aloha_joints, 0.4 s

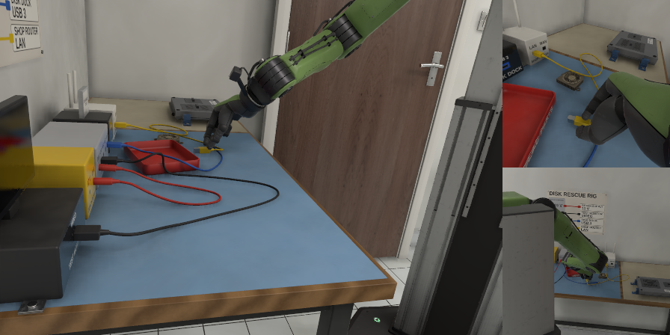R joints -17 46 90 -78 141, 330 -575 31, 38 -23 -90, -50 -86 0, 4, tips 15 33 125, 15 61 126, 6 44 74, -10 40 66. Torso joints 772. Base. Camera 970 -15 268, -78 -53 -33, -58 81 10
[-0.289, 0.799, 1.573, -1.366, 2.460, 0.05, 0.015, 0.033, 0.125, 0.015, 0.061, 0.126, 0.006, 0.044, 0.074, -0.010, 0.040, 0.066, 0.772, 0.000, 0.000, 0.000]

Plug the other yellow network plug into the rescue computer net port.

[-0.283, 0.794, 1.540, -1.338, 2.453, 0.05, 0.015, 0.033, 0.124, 0.015, 0.061, 0.126, 0.006, 0.044, 0.074, -0.010, 0.040, 0.065, 0.771, 0.000, 0.000, 0.000]
